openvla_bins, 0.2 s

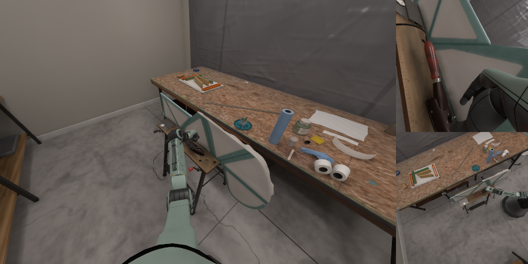R -31 86 998, 36 67 65, 25 -74 62, 24, tips 19 26 149, 20 86 150, 8 52 89, -13 49 79. Base. Head -31 40. Camera 1559, 0 -76 -65

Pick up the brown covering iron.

124 125 123 140 126 153 59 128 127 128 128 129 128 128 128 128 128 128 128 128 128 128 128 128
